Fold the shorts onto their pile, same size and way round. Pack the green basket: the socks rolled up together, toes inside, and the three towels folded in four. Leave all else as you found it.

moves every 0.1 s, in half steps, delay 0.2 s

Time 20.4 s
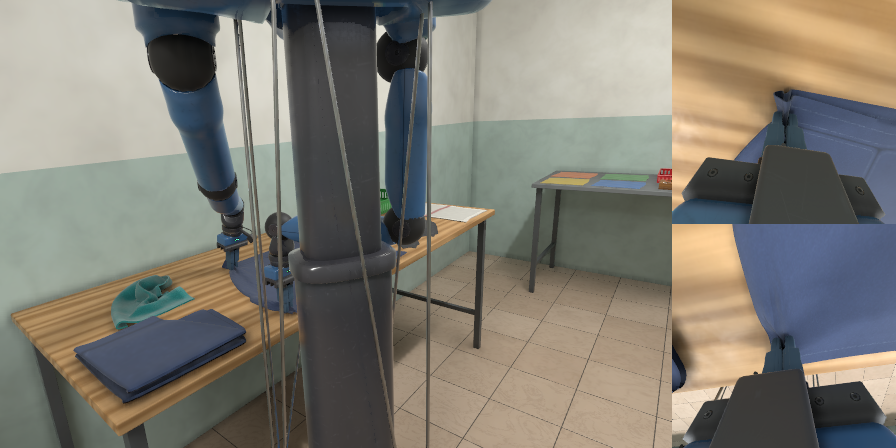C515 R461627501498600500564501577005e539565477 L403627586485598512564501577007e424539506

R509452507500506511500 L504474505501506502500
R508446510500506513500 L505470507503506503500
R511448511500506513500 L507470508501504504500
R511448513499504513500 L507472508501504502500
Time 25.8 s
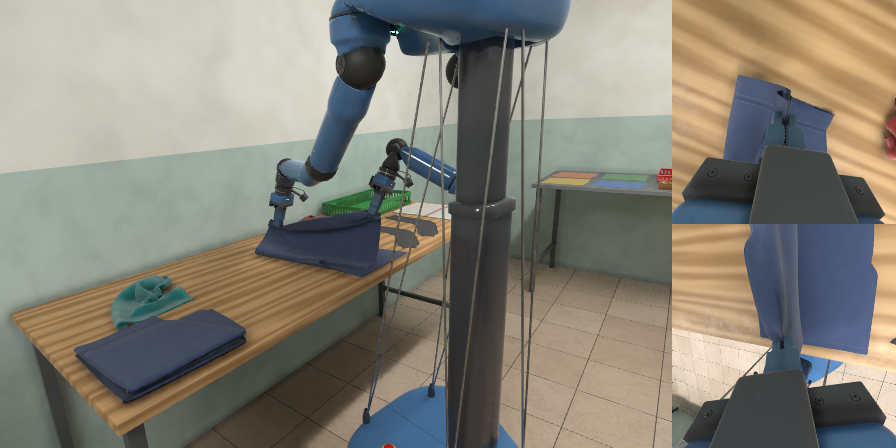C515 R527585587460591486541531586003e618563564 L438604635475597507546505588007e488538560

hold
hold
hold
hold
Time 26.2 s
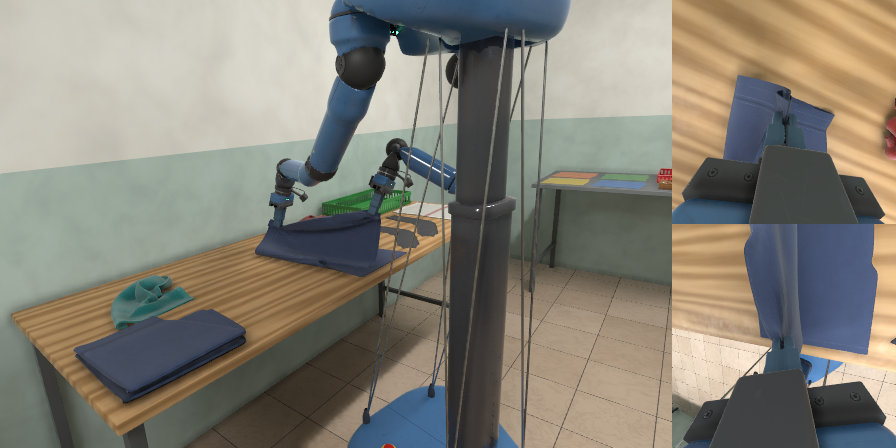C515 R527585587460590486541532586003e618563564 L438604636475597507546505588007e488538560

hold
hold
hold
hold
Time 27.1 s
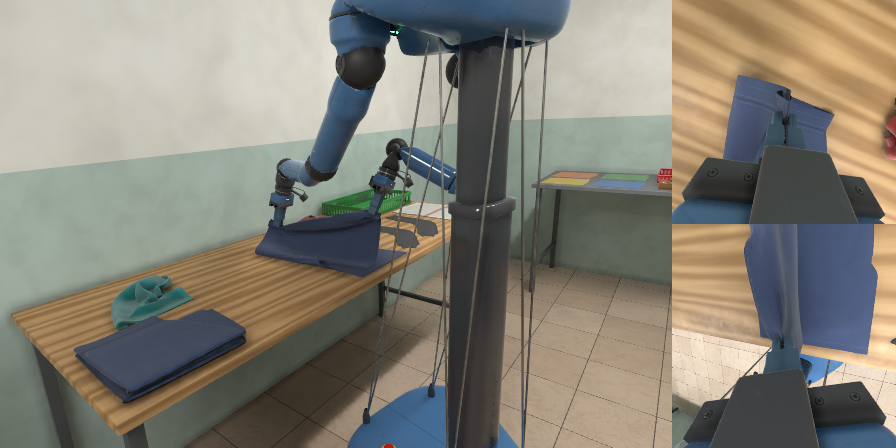C515 R527585587460590486541532586003e618563564 L438604635475597507546505588007e489538560

hold
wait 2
R499504492502504499500 L502502499504504500500
R499510485506508498500 L503506497507506502500
R501516478507512497500 L507508495510510503500
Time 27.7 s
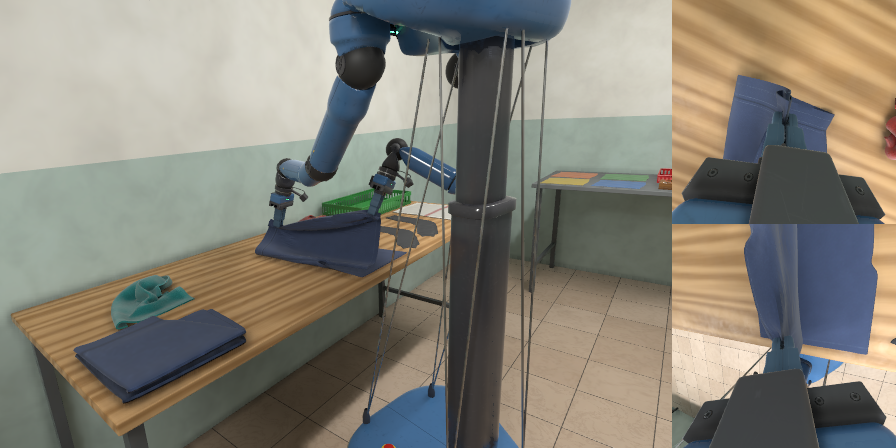C515 R527586586460591487542531585003e619562565 L438604636475596509547504588007e489539559

R501522474509514495500 L509510497514512503500
R502528476507514495500 L509514497512514504500
R502532482503512497500 L507516497510514505500
R505538492499510496500 L506516500507512506500
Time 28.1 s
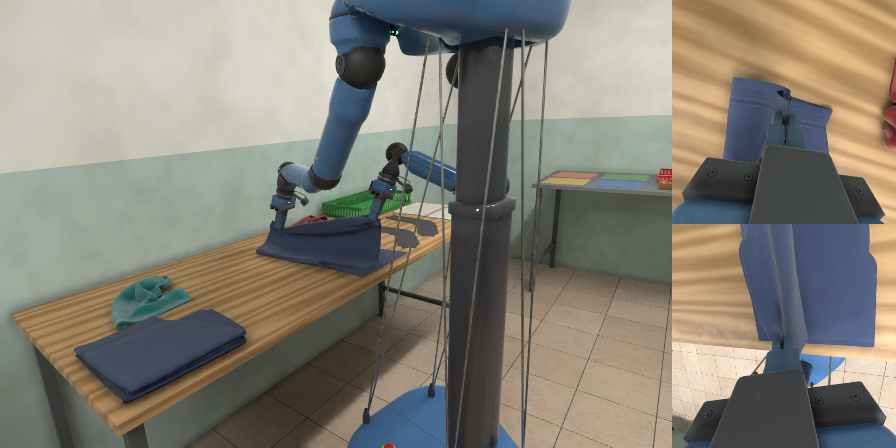C515 R527591581462593496551524582003e624562568 L440607635474595519555498584007e492546553

R506540500494508496500 L505516502503508507500
R511540507488506496500 L506514504501508508500
R512540510485504495500 L508514504500508506500
R516538513483500496500 L508510504498504505500
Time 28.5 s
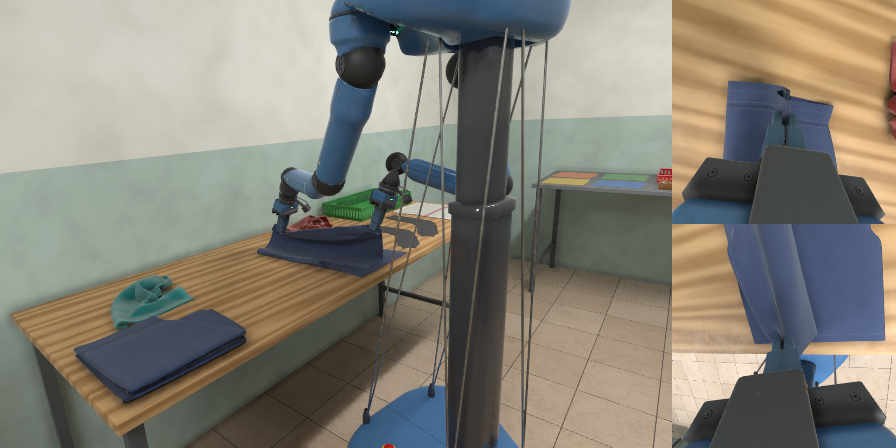C515 R529600581465593494557526578003e626561567 L441610635471593524561499579007e494548550

R514530514484498497500 L506508504498502505500
R511522513489500498500 L502506506498502505500
R507514508493500498500 L501504502
R506506504
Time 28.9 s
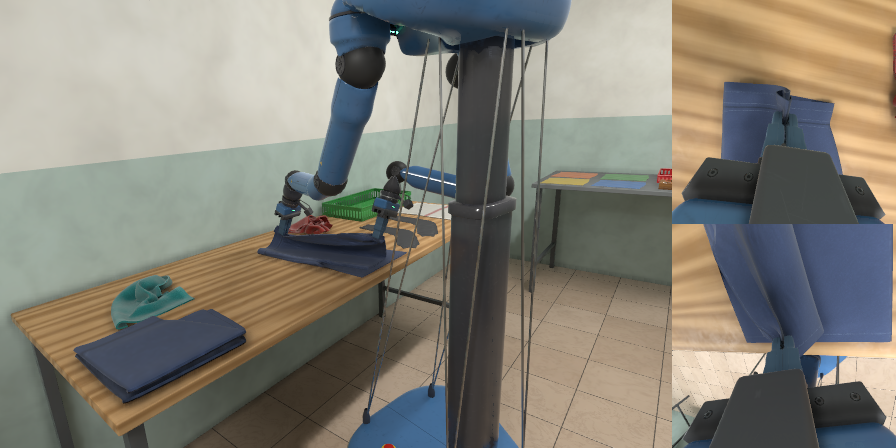C515 R531607584467593484558533574003e624561563 L442612636468592523563503577007e495548551

R503500501497500499500
hold
hold
hold
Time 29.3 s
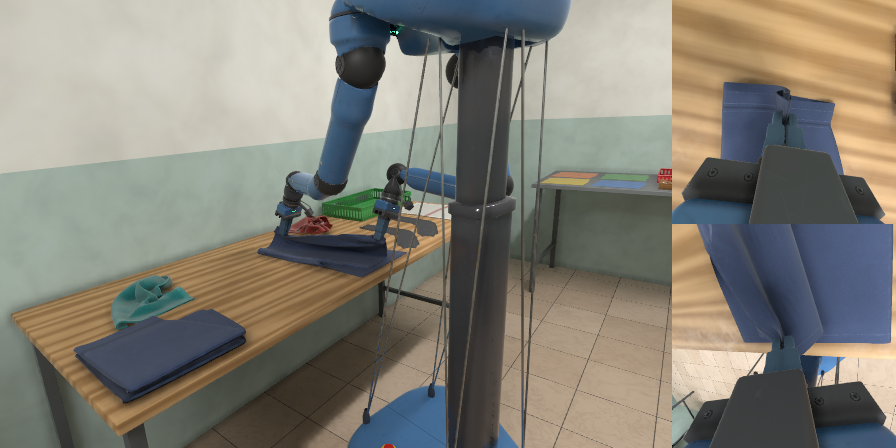C515 R532607585467593482558534574003e624561562 L442612636468592523563503577007e495548551

hold
hold
R501500497
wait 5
R499490496498500501500 L499496498499500498500
R495480491495498504500 L497492497500500494500
R488470485490498508500 L493486494501500491500
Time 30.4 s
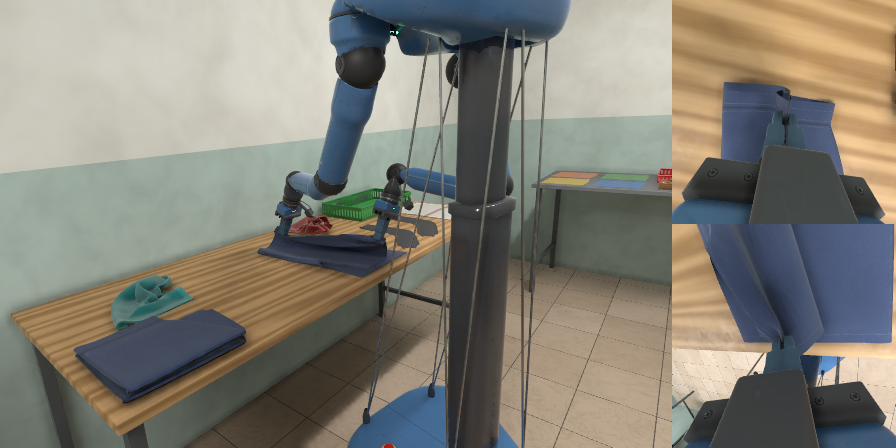C515 R532607585467593482558534574003e623561562 L442612636468592522563503577007e495548551

R484460480487500511500 L492482490500502489500
R480450475485498512500 L493478486500502487500
R476446470483498513500 L490476485501502485500
R476446469483498513500 L487478483501502485500
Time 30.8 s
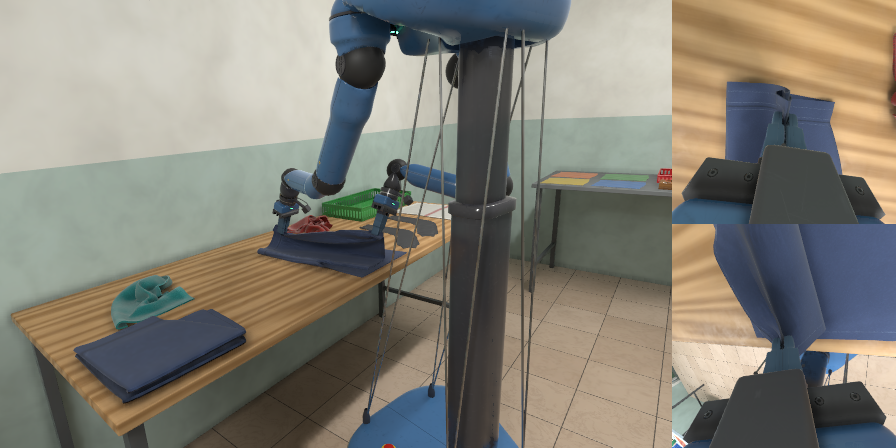C515 R529601582463590477556542572003e623561562 L441610635474594522564499577007e493548550

R475448467483498513500 L486478484501502485500
R473448467485498512500 L487480483501502487500
R473450467485498512500 L485480482500502489500
R472452466485500512500 L484482480500502487500
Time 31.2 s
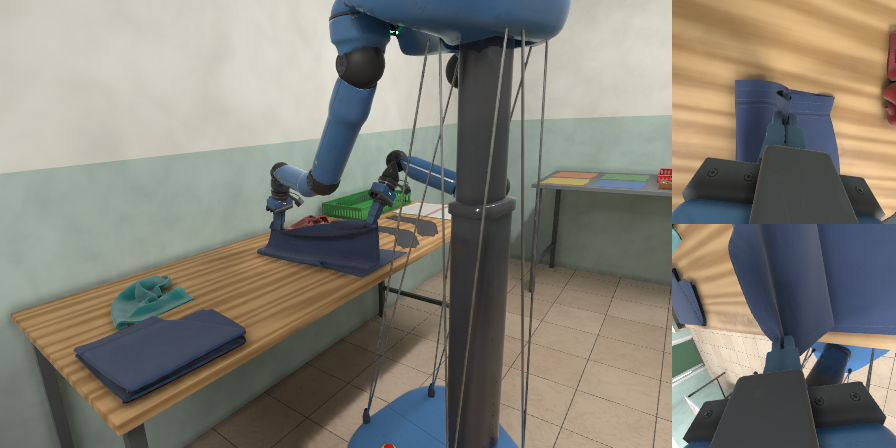C515 R523588574454582465549556566003e620562564 L438604631487596523564490576007e488547549

R470452464487500511500 L483482478501502487500
R469452462487498511500 L481484477502500489500
R469456462487498511500 L481484477501500491500
R474462465490498508500 L482486481502502493500
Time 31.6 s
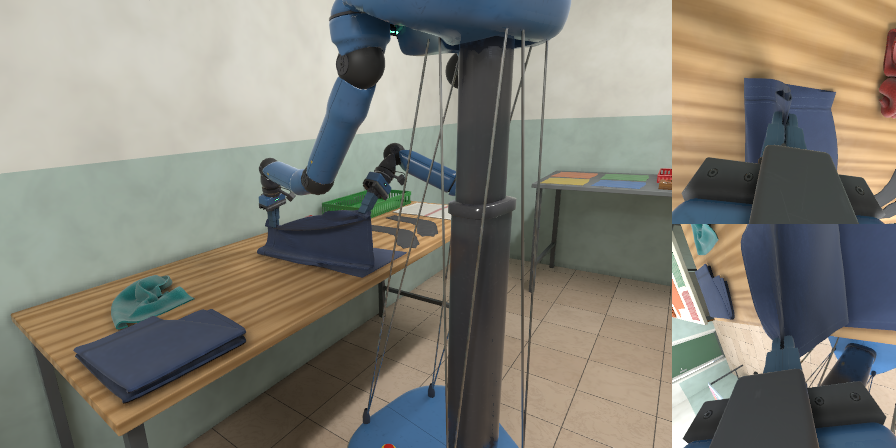C515 R518579568449575458545565561003e618563566 L435601627495597524564485575007e485546548

R479470472492498507500 L486490484500502494500
R487480481493500505500 L489492489500500496500
R491486488495500504500 L493494494
R497492493 L497498497500500500500
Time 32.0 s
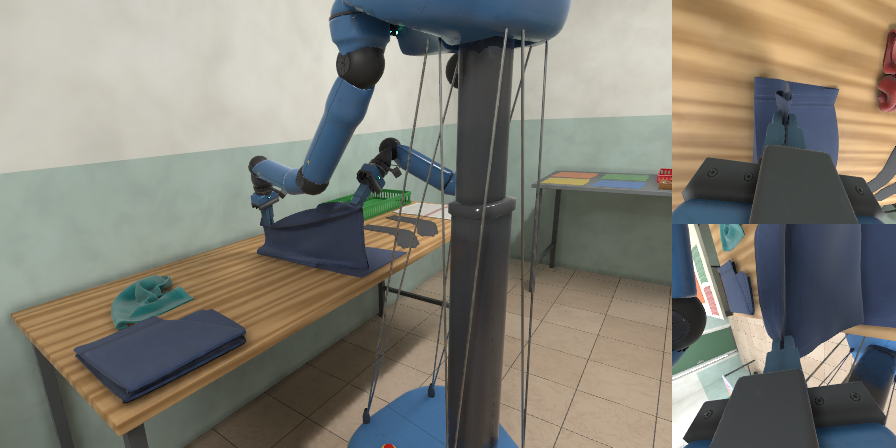C515 R511570560444567452539573556003e614564569 L431598622502597525564480574007e481546546

hold
hold
hold
hold
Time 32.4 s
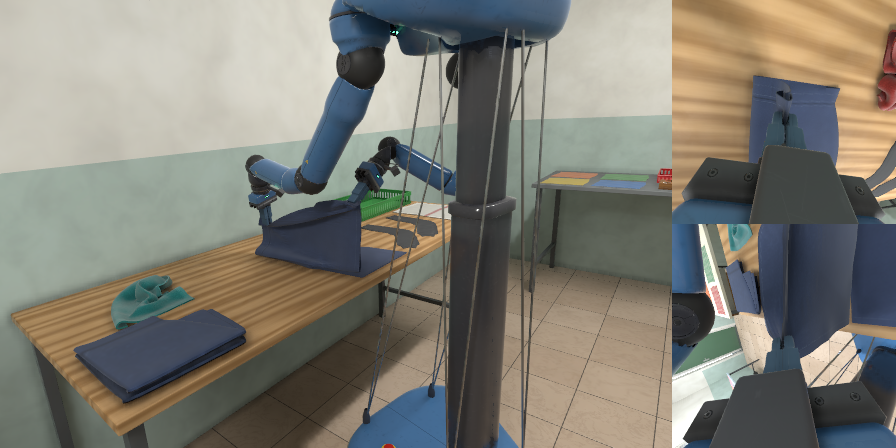C515 R510569559443566451538574555003e614564569 L431597621503597525563479574007e481545546

hold
hold
hold
hold
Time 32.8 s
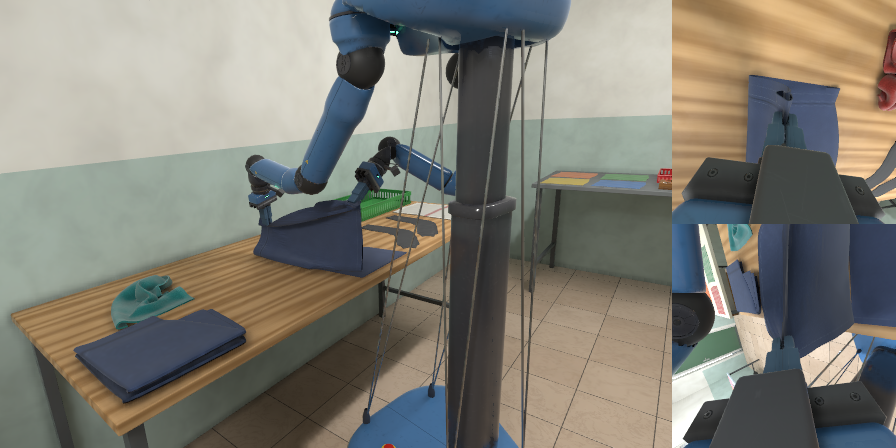C515 R510569559443566451538574555003e614564569 L431597621503597525563479574007e481545546

hold
hold
hold
hold
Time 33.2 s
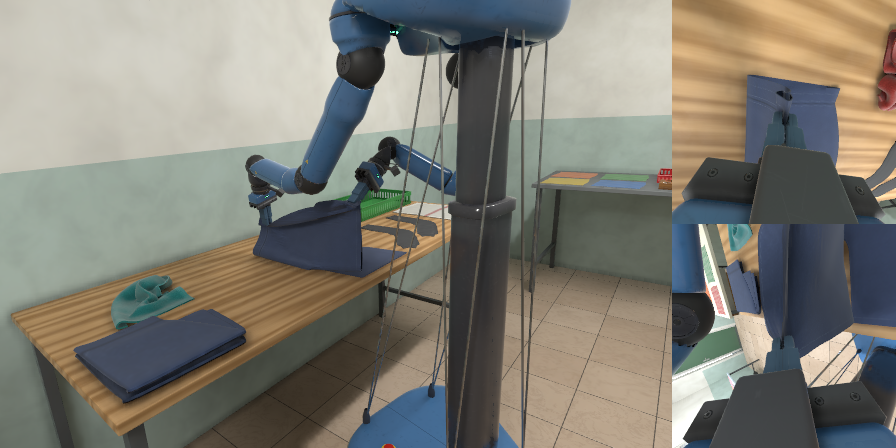C515 R510569558443566451538574555003e614564569 L431597621503597525563479574007e481545546

hold
hold
hold
hold
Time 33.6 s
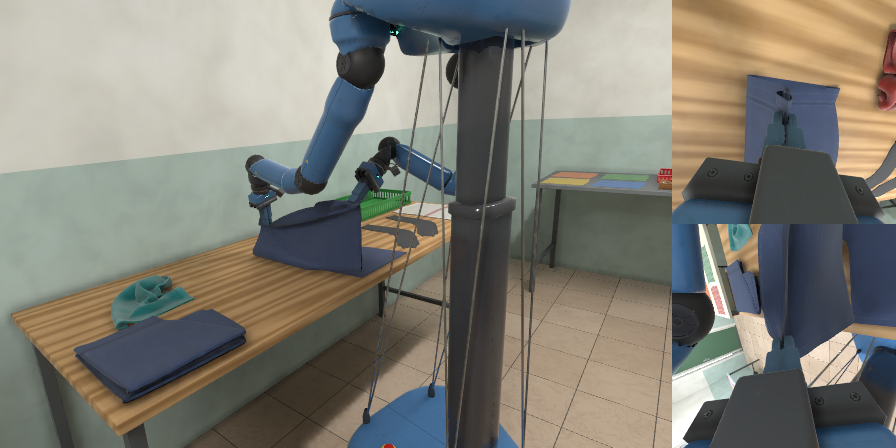C515 R510569559443566451538574555003e614564569 L431597621503597525563479574007e481545546

hold
hold
hold
hold
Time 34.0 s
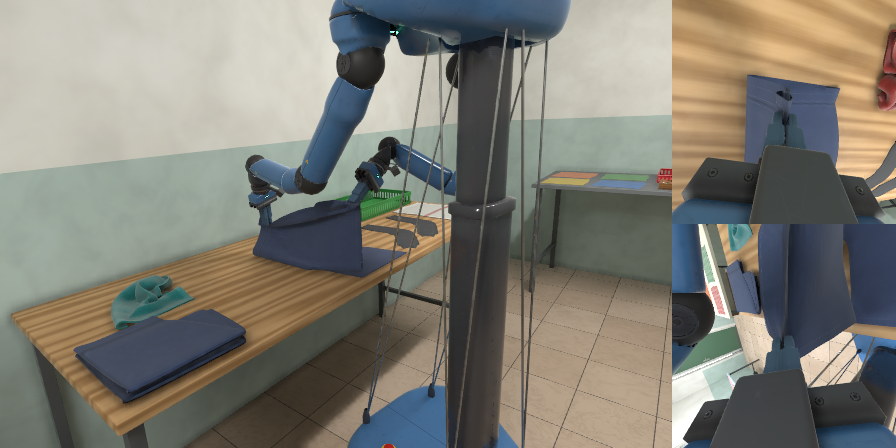C515 R510569559443566451538574555003e614564569 L431597621503597525563479574007e481545546

hold
hold
hold
hold
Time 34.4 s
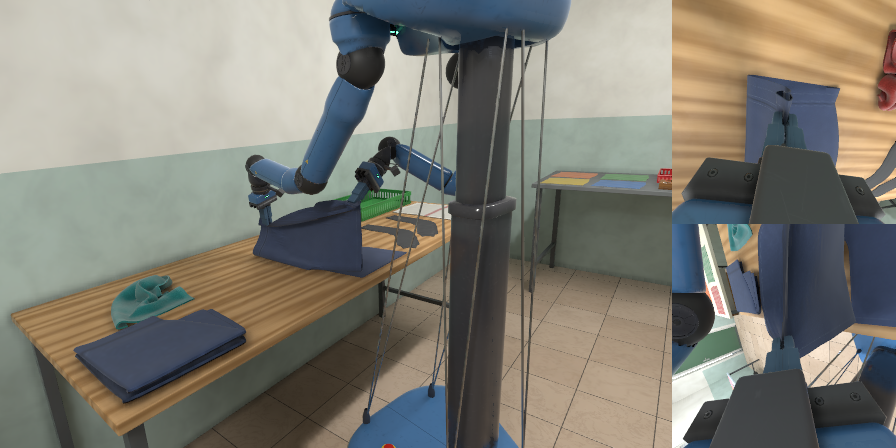C515 R510569559443566451538574555003e614564569 L431597621503597525563479574007e481545546

hold
hold
hold
hold
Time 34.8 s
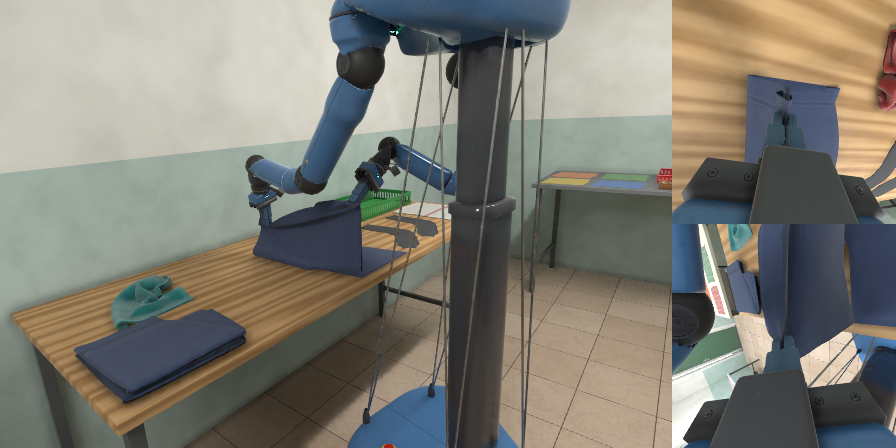C515 R510569559443566451538574555003e614564569 L431597621503597525563479574007e481545546

R507504506 L504502505
R513510512501500497500 L507504508500500504500
R520516518503500497500 L511508513498498507500
R526524524505500496500 L513510517497498510500
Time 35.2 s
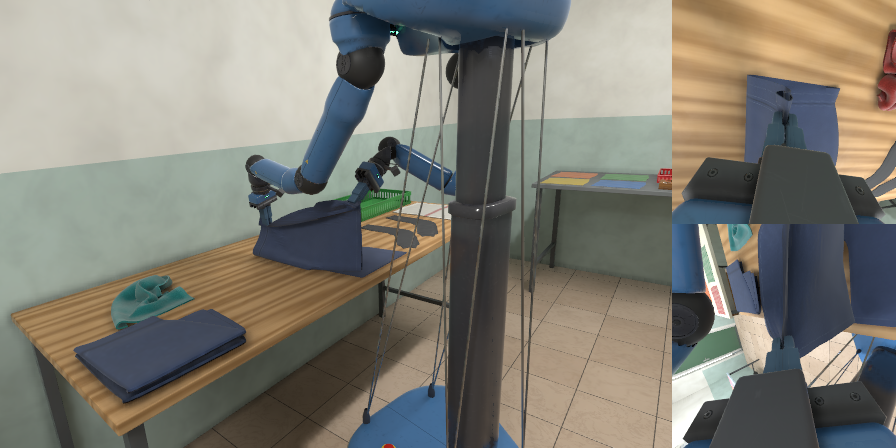C515 R511569559443566451538574555003e615563569 L431598622502597525564479574007e482546546

R530532529504500494500 L516514520498498511500
R532536533506500493500 L517516522499498513500
R532540533506500493500 L516518520500500513500
R529544532505498492500 L513518519500500513500
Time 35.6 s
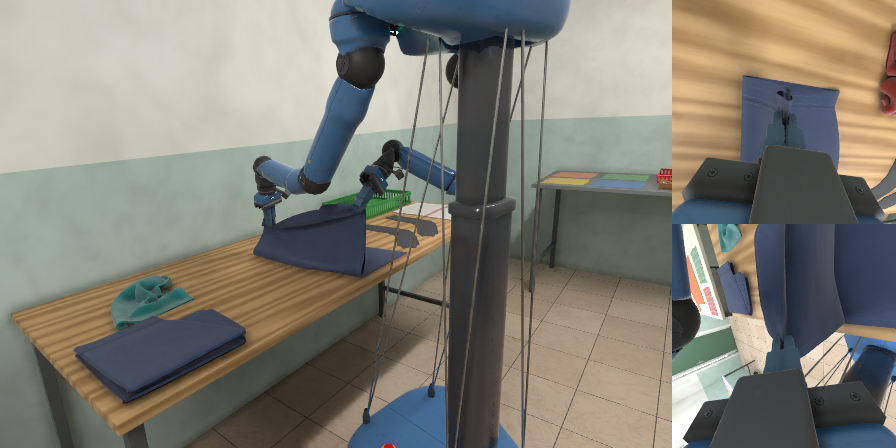C515 R516575565445569453541571557003e619563565 L434600625495597523564486576007e485546548

R528546530505498490500 L515520518500498513500
R528548528505500490500 L514522516502498512500
R526546529505500490500 L514522514502498510500
R526544529505498490500 L512520515502500510500
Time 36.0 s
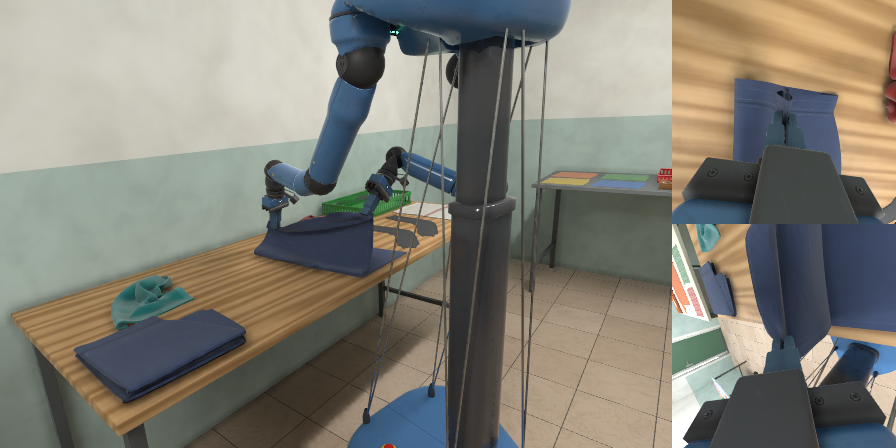C515 R521583571449574455544567560003e620562563 L437604629487597522564491576007e488547549

R523544528504498492500 L513520517502500510500
R523544528504500492500 L512520515502498510500
R524544530504500492500 L512518515501498508500
R524544530504500492500 L511520513501500508500
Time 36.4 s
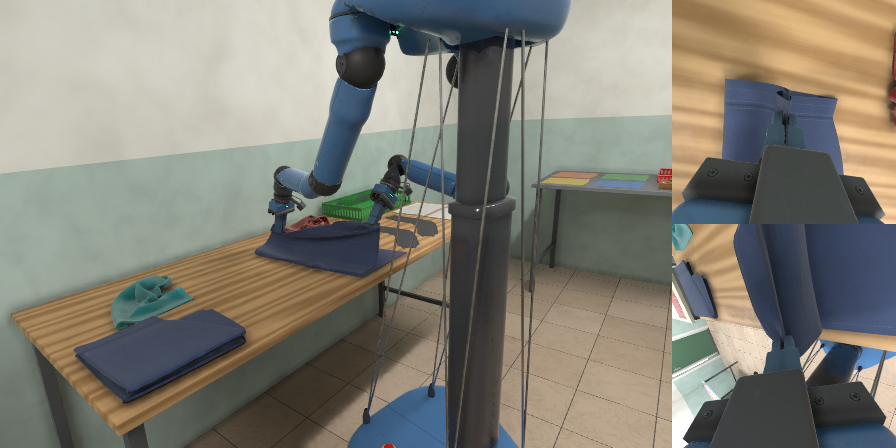C515 R526593577454578457548562562003e620562560 L440609632479595523564495576007e491548549

R523542528504498492500 L509520514501500508500
R523542528504498492500 L511520513501500508500
R524542530504500492500 L511518513503500507500
R524542530504500492500 L511520513502500506500
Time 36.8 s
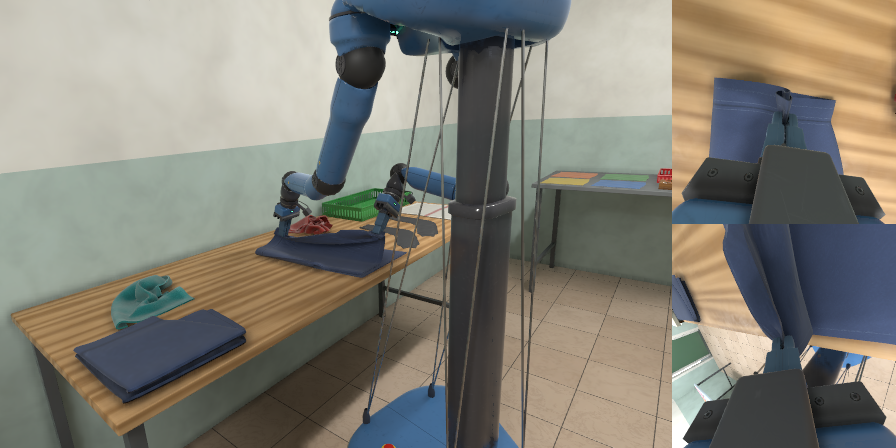C515 R532604585459582459551557564003e617562558 L443614636473593523564499577007e494547551

R524542530 L509520512502500506500
R526542531502500495500 L509518512502498506500
R526540531502498493500 L509520512500498506500
R524538530502498493500 L509518512502500506500
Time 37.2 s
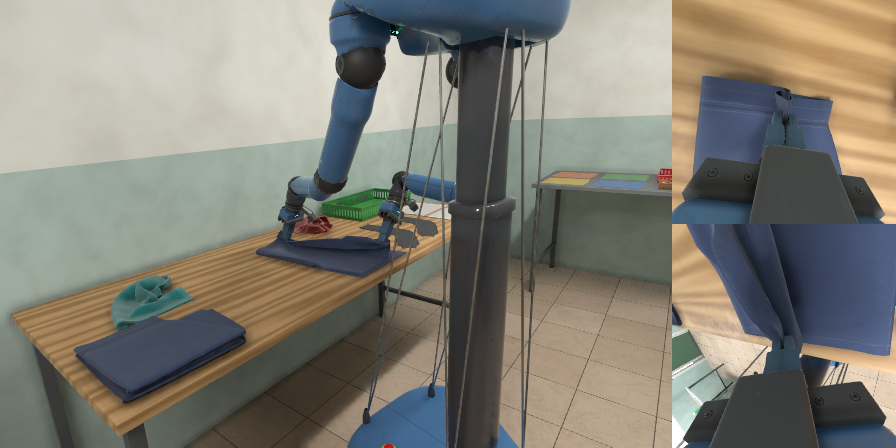C515 R537614591463584461553554565003e614562557 L445619639468592525564501577007e496547553

R521534527502500493500 L508516510
R518528521502500493500 L507514506501500504500
R513518512 L502508506
R509512507 L501506504
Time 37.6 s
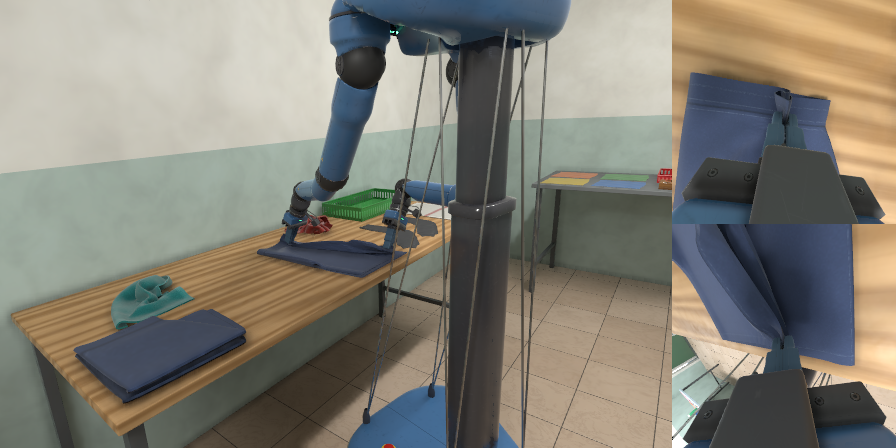C515 R541621597466586461554552566003e612563558 L447623641466591525563502578007e496545555

hold
R504500500
hold
hold
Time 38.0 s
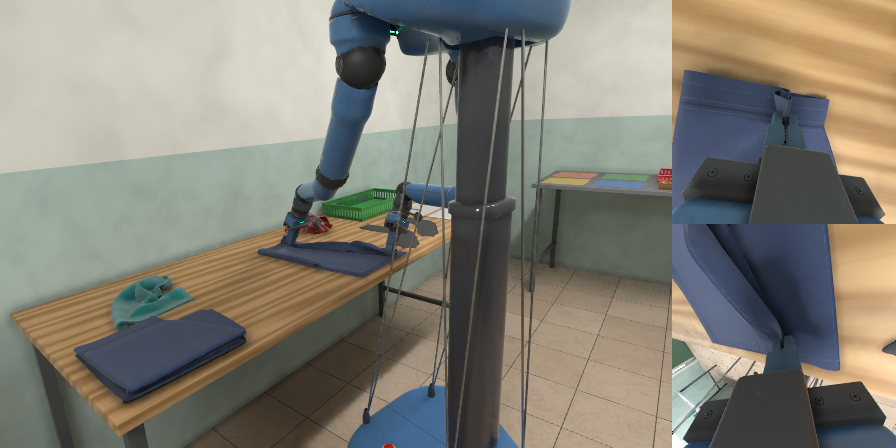C515 R543624599467586462555551566003e610563559 L448624641465590525563503578007e496544557

hold
R502500499504498494510 L498500501503500501500
R503500501507498491514 L499500503504502500511
R505500502511500489500 L502500506508502499500
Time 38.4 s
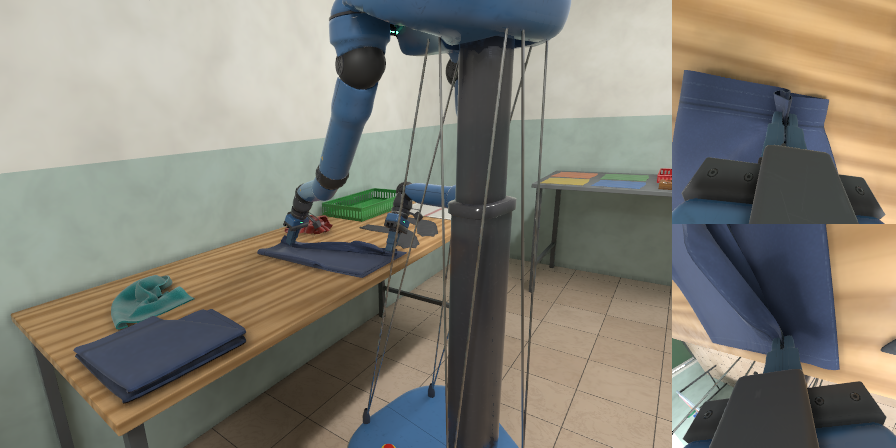C515 R543624600468587462555550567003e610563559 L448624641465590525563503578007e496544557

R508500505516500486520 L505500509510502498518
R511500513519500482500 L511502513510502498500
R517502522523500481500 L516502520512502498508
R523504528523500481500 L523502528512504498500
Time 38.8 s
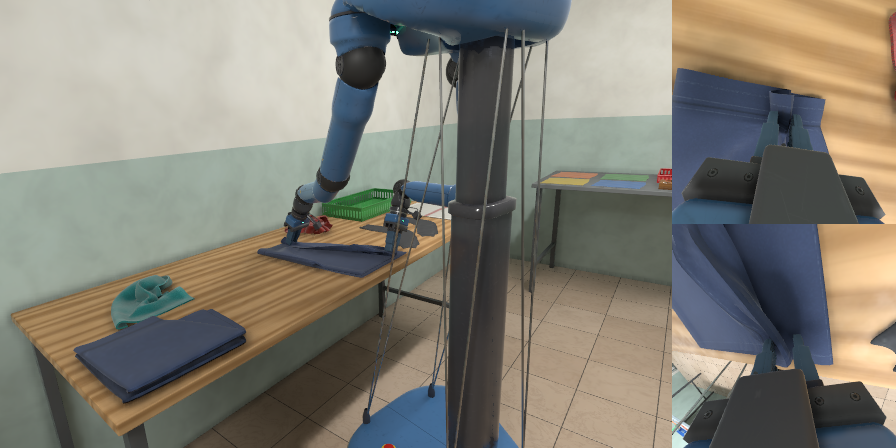C515 R545625601478594473560535572025e613563559 L449624644466588532564497577025e497546555

R527504533520500484500 L530500534512504498500
R529504538516500486500 L533498537512502498500
R529500538513500489503 L532500535512502498500
R526498535512500491500 L531500531510502498503
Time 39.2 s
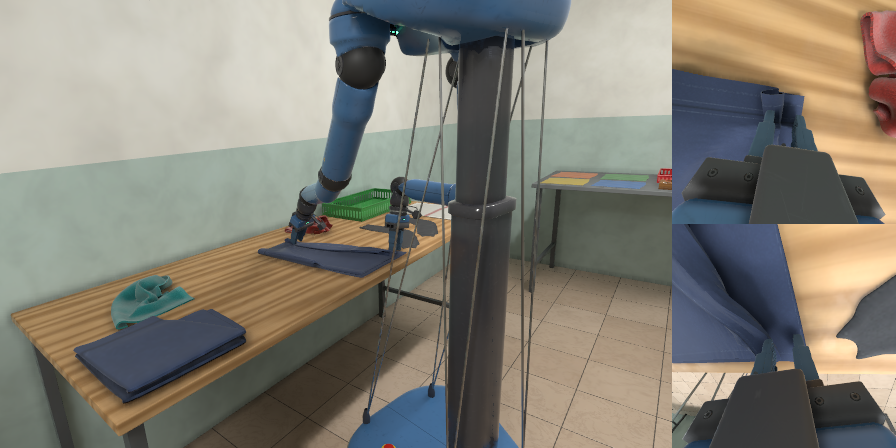C515 R551626609490599488563516576025e613563559 L455624650468586540565489575026e499545556

R524498531510500492504 L531500525507502497500
R513496523508500493500 L525496514506502498500
R503492514507500495500 L517492504
R495482510505500496500 L516486496499500498500
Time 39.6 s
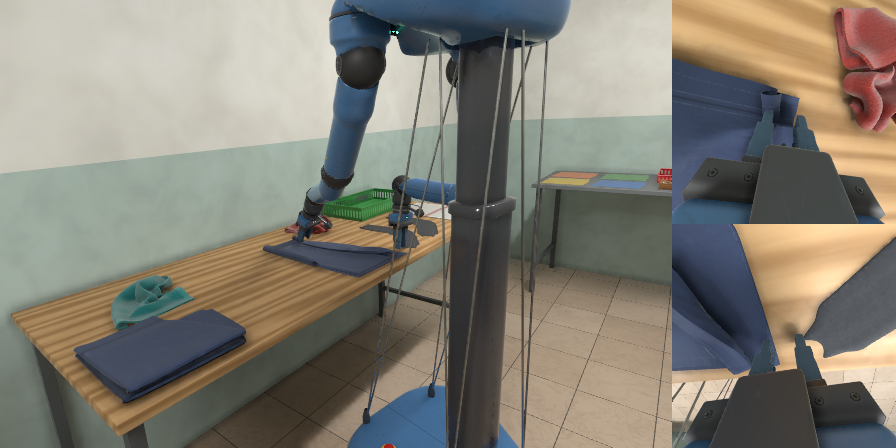C515 R556625615496600495564506577029e612563559 L461624656470583546566484573029e501544558

R492472512505500496504 L516476492497500497504
R488466515505500496500 L517468489495500498500
R486462514503500497500 L519464487495500498500
R486460514 L519464487495500498500
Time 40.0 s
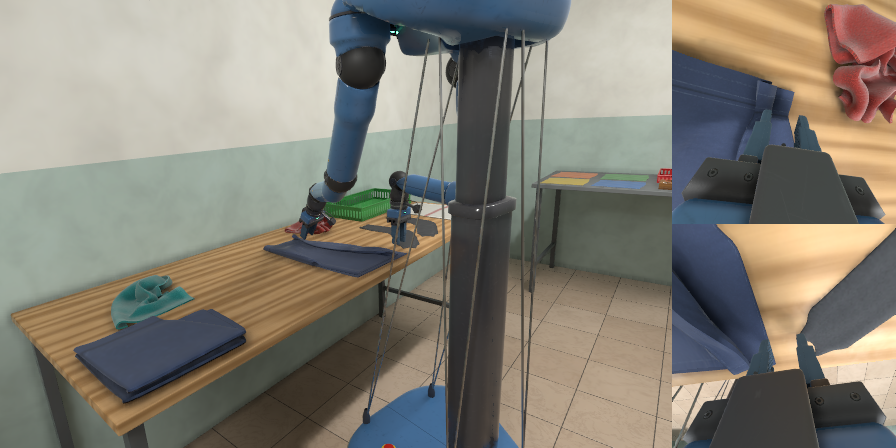C515 R554620618499600499564502577033e611564562 L465619654471585544566484573033e503548554

R487464511 L515468488495500498500
R490476508501500497500 L510476492495500498500
R493484505502500499503 L508486493496500500503
R497492503
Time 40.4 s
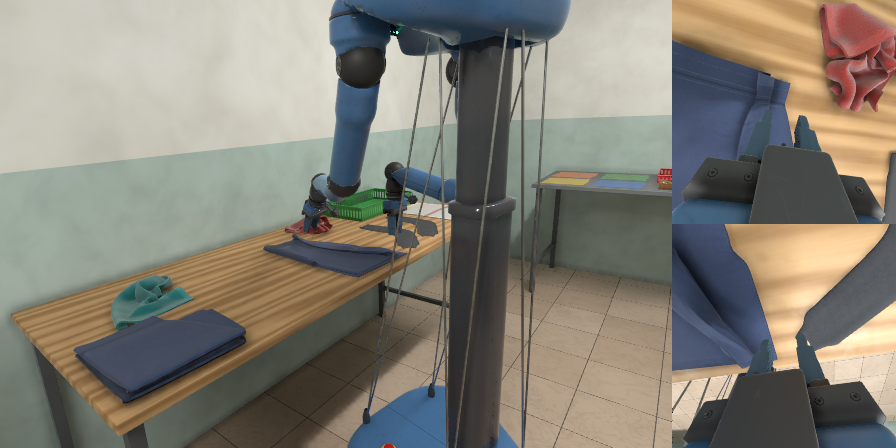C515 R551612621500600500564500577033e608564565 L468612652472587541566486574033e505550551

L502498499
hold
hold
hold
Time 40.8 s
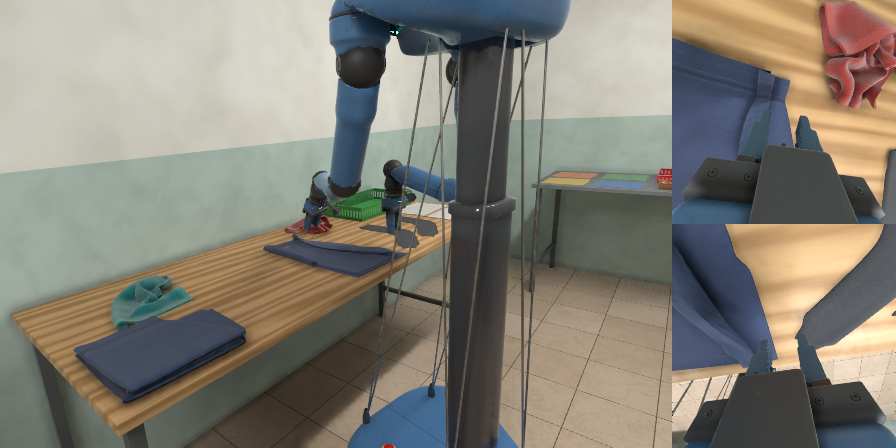C515 R551611621500600500564500577036e607564565 L469611652472587540566487574036e505550551

hold
hold
hold
L501500502
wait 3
R496498501 L497496491497502499500
R492496501 L495492481494506500503
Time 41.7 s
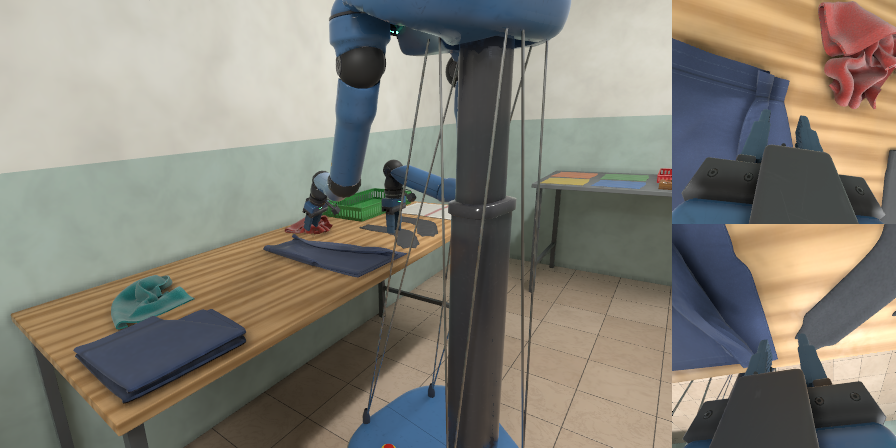C515 R551611621500600500564500577036e607564565 L469611652472587540566487574036e505550551

R485496499 L493488469491512503500
R481494501 L489484459487518505507
R477494500 L488482451482520504500
R472494500 L488482445481522505506
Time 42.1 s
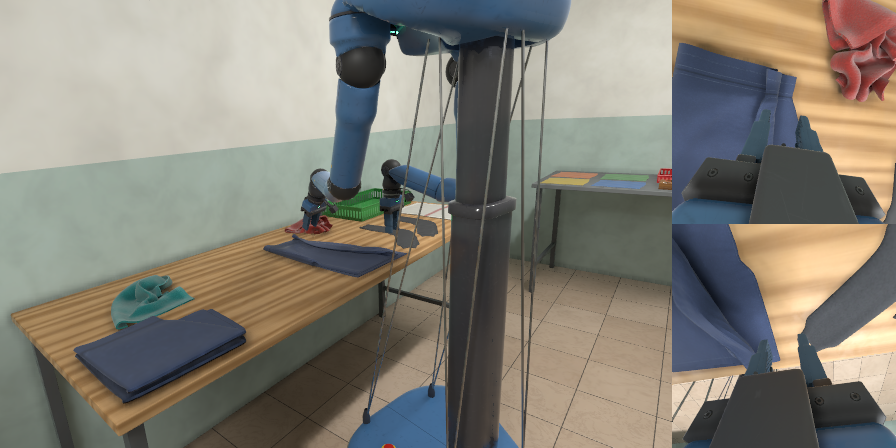C515 R548610621500600500564500577036e606564567 L467609645474589536572493569040e505552547

R470494500 L487484443481524505500
R470496500 L488484445482524504504
R472496500 L489484447482522504500
R470496500 L489486447482522504504
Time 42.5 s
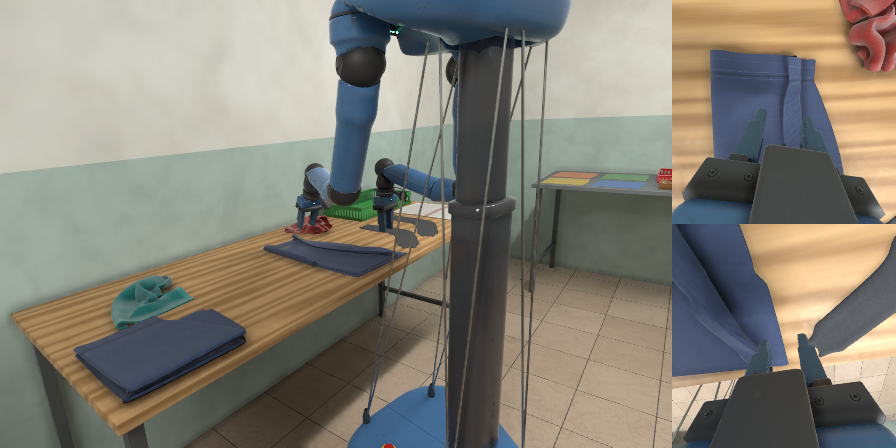C515 R541610621500600500564500577036e602565571 L465605633476593528584505555050e505556541

R470498499 L491488448484524504500
R470498499 L492490450486524503503
R470498499 L492492450485524501500
R468498499 L493492452485524501503
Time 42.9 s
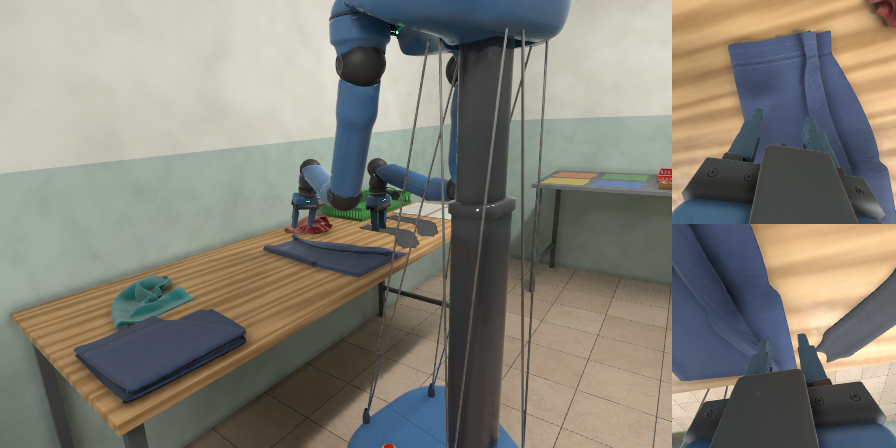C515 R535609621500600500564500577036e598565574 L463602621478595521592513538057e505558535

R467498497 L493496453487524500500
R467498497 L496498455489524498500
R469500497 L496500455490522497500
R467500497 L497500456490524497503
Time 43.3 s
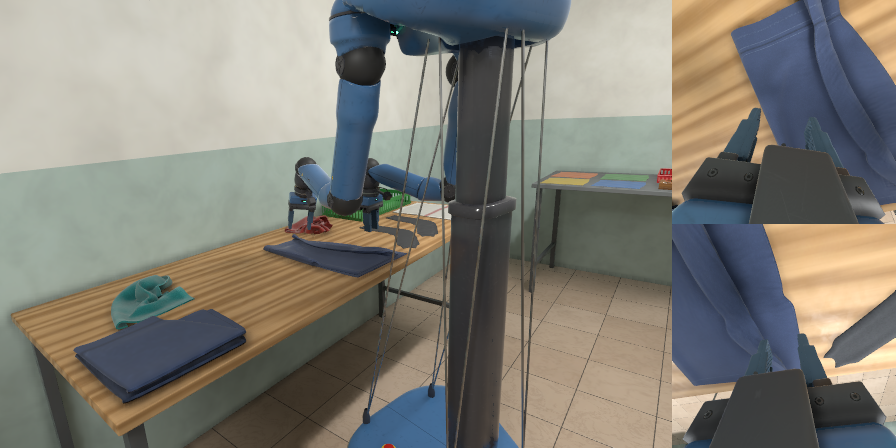C515 R528609621500600500564500577036e593565577 L461601611482597515597515518060e505560530

R467502497 L497500456490524497500
R464502496 L497500458491524499500
R464504496 L497502456491526499500
R464504496 L497502458490526497500
